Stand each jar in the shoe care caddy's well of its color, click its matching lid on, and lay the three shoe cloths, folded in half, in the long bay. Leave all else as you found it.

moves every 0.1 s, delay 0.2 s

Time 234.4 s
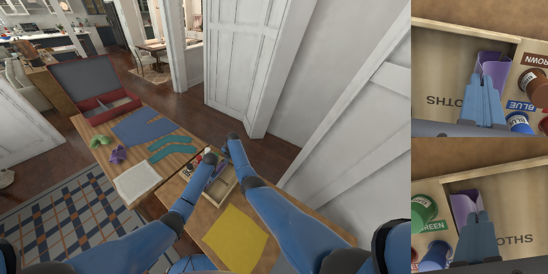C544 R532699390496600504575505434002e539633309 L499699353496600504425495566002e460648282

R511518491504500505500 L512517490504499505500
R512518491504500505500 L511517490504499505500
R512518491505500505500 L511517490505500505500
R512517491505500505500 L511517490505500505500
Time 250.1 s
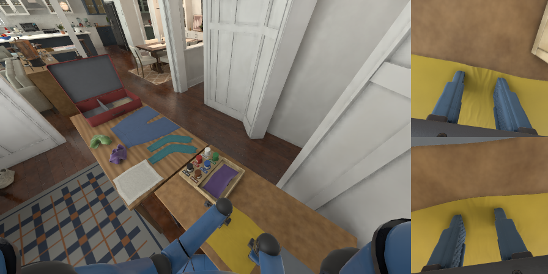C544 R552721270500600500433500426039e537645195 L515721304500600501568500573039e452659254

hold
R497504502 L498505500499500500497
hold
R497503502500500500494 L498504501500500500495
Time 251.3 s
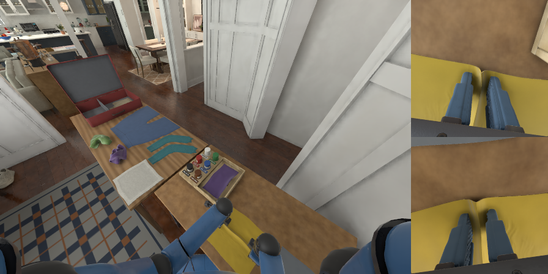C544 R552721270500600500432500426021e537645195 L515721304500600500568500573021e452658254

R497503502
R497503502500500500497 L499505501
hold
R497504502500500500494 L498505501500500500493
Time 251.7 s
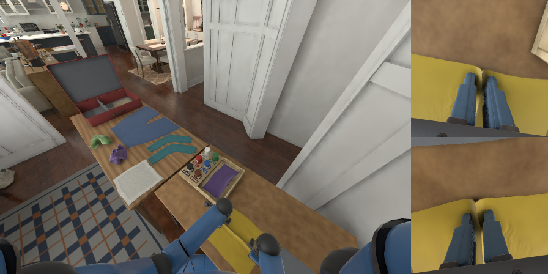C544 R552721270500600500432500426013e537645194 L515721304500600500568500573014e452658254

R497504502499500500494 L498504501500500500493
R497504502499500500495 L498504501500500500495
R498503502 L499505501
hold
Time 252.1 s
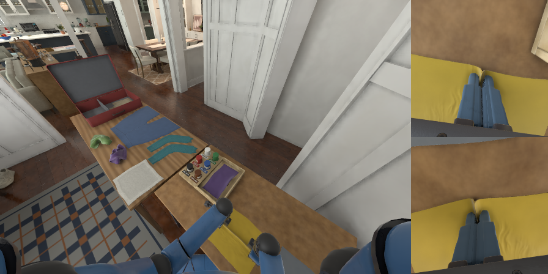C544 R552721270500600500432500426003e537645195 L515721304500600501568500573006e452658254

R497504502
hold
hold
R497503502
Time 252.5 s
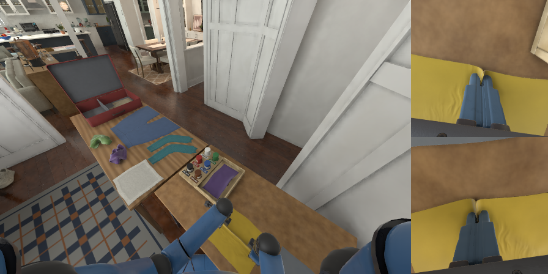C544 R552721270500600500432500426002e537646195 L515721304500600501568499573002e452659254

hold
L498504500
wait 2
R497500502 L498501501499500500500
R497496502 L498498501
R497491502 L499493501
R497488501500501499500 L499488501
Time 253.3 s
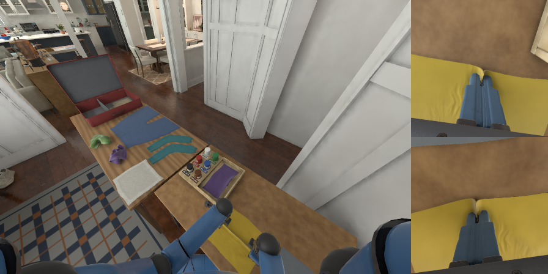C544 R552721270500600500432499426002e537645195 L515721304500600501568500573002e451659254

R496485501 L498485500
R496482501 L498483501
R497480502 L499480501
R497477502501499499500 L499477501500500499500
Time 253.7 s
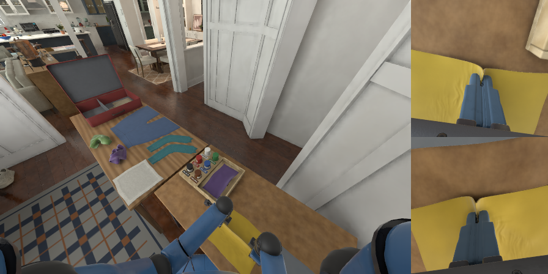C544 R552715270500600500432500427002e537645193 L515716304500600500568500573002e451659253

R496474502502499498500 L499474502501500498500
R497472503502499498500 L498472502502499498500
R500471509502495498500 L496471502503495498500
R503472518503490497500 L494473503503490497500
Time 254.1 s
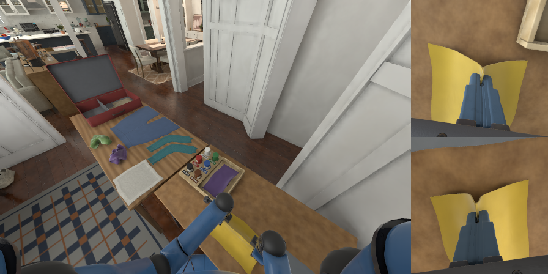C544 R552705270502600502432503426002e538643191 L515705304502600501568498573002e451659253

R506477529503487497500 L493478508503486497500
R508483537503485497500 L494483514504485498500
R508489542504484497500 L496489519504484498500
R508494544504484497500 L496494520503484498500
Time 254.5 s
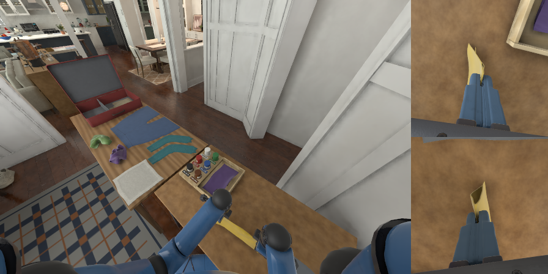C544 R554692277505600507443508418002e539647197 L513692305505600507557492582002e450659253

R507496545503484498500 L497497520503484499500
R506496546501484499500 L498497520502484500500
R506497546500484500500 L498497519501484500500
R505497547500484500500 L498497519500484500500
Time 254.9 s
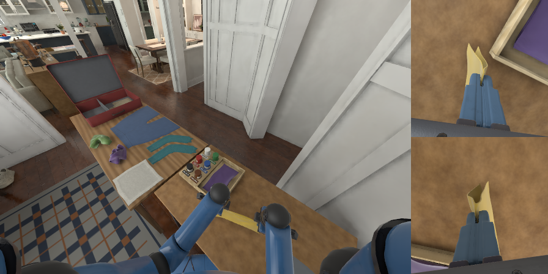C544 R558688293506599513462514409002e540655214 L512688312506599512539487591002e451658255

R504496547500484500500 L500497520500484500500
R503496547500484500500 L501497519500484500500
R501497547501484500500 L501497518500484500500
R499497546501484500500 L501497519500484500500
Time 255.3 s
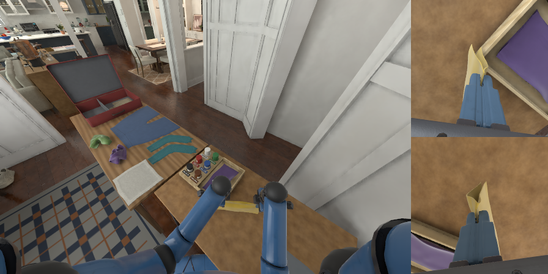C544 R562686315502599514488514402002e543660237 L512686321502599515512485598002e456656260

R497497546500484500500 L500498519500484500500
R495498546500484500500 L498499519500484500500
R492499547500484500500 L497499519500484500500
R489499546500484500500 L497499519500484500500
